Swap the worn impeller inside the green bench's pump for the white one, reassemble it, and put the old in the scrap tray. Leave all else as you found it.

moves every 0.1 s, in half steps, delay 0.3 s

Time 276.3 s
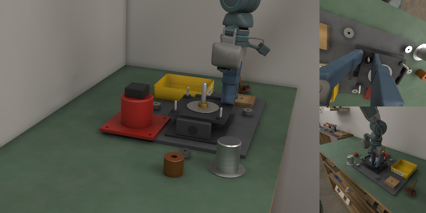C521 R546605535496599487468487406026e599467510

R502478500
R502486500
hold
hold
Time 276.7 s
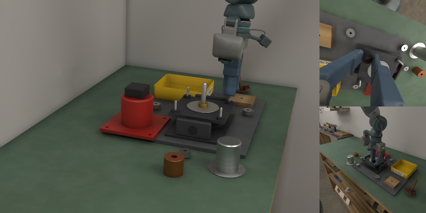C521 R546599535496599488468487406026e601464508

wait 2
R500482498
R496464496
R486452490
R472452482
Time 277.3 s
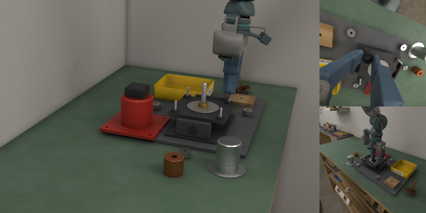C521 R546598535496599487468487406026e602463508

R456454473
R444454469
R446460471
R456474475
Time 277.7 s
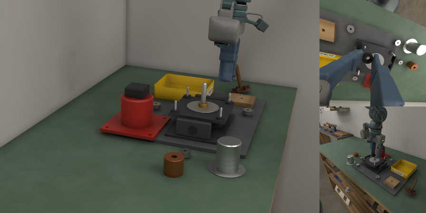C521 R542589533496599488468487406026e604460504

R470502482
R480526488
R490538494
R498536498
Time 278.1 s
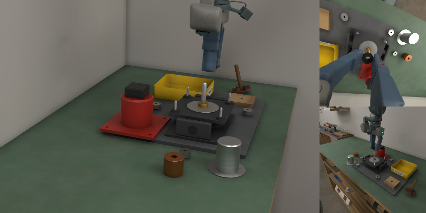C521 R531583527496599488468487406026e602461500

R504528498
R504520500
hold
hold
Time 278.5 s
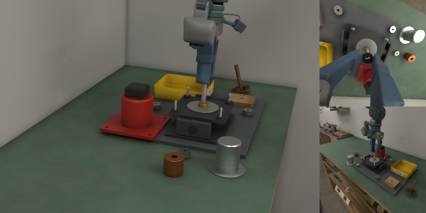C521 R529591526496599487468487406026e597464501

hold
R502510500
R502524500
R500534500
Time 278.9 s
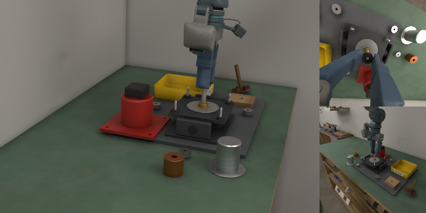C521 R529593526496599487468487406026e596466502

R502532500
R502526500
R502520500
R502516500
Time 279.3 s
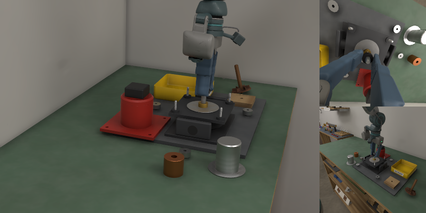C521 R529598526496599487468487406026e594468503

R502514500
R502506500
hold
hold
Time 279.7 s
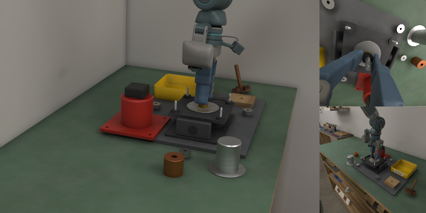C521 R529603526496599487468487406026e591471504

R502498498500500500510
R502498500500500500507
hold
R502498500
R502496498
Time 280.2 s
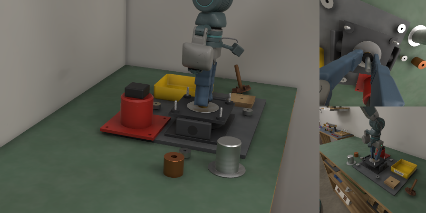C521 R529604526496599487468487406026e591471504

R502492494
R500492494
hold
R502496500
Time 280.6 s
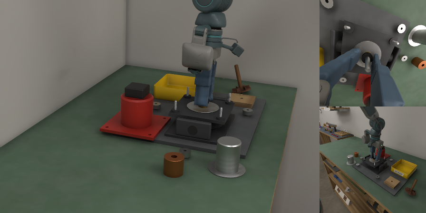C521 R529604526496599487468487406034e591471504

hold
hold
R502482500
R502464500
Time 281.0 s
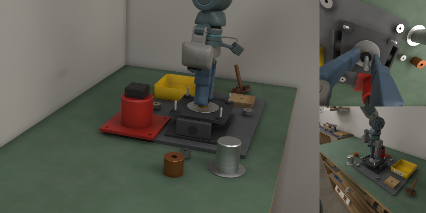C521 R528603526496599487468487406034e591471504

R502454498
R504452498
R502450500
R502446500
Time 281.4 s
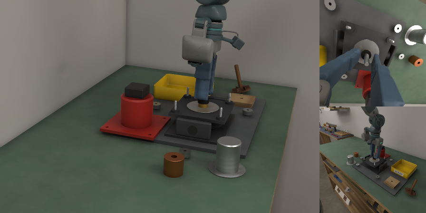C521 R528599526496599488468487406034e593469503

R500436496
R498430488500500500521
R493450466502500498500
R485480444
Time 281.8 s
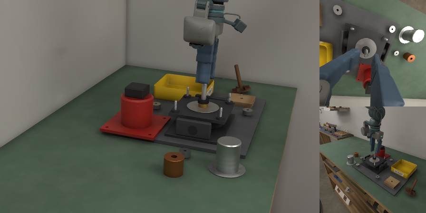C521 R528588526496599488468487406034e597464501

R477514426504498498500
R475536420506500498500
R473546414506500498500
R473548410504500500500
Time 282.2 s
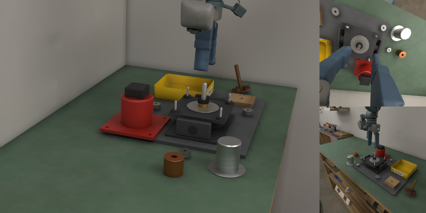C521 R526580517496599489468488406055e600460495

R473550408504500500500
R473550410504500500500
R471550410504500500500
R473550410506500498500
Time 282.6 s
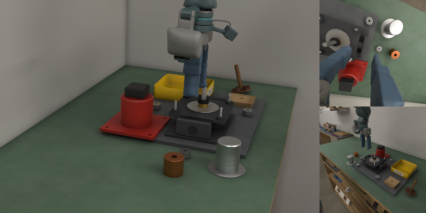C521 R519590498498600493468493406055e593463487

R475548414
R477542420504500500500
R483532440
R489520460502500500500
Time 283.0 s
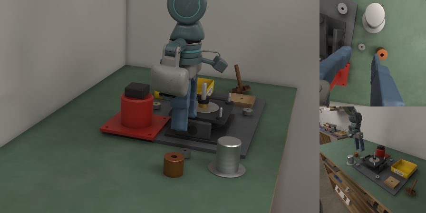C521 R513602479500600498468498405055e584471477

R494508482
R500500494
hold
hold
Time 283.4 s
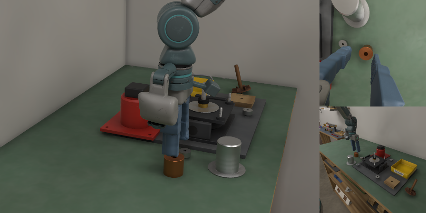C521 R509608467500600500468500405055e578477469

R502510502
R502526502
R502536502
R502534500
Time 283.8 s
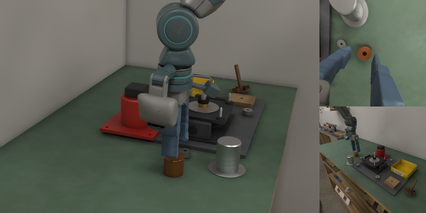C521 R508609467500600500468500405055e577478468

R504528500
R504520500
R504510504
R504502506
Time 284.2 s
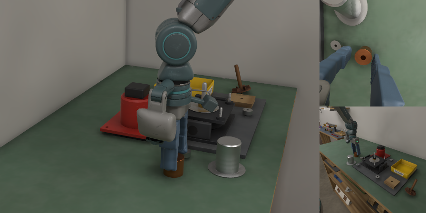C521 R508616467500600500468500405055e574482468

hold
hold
hold
R502496500500500500460
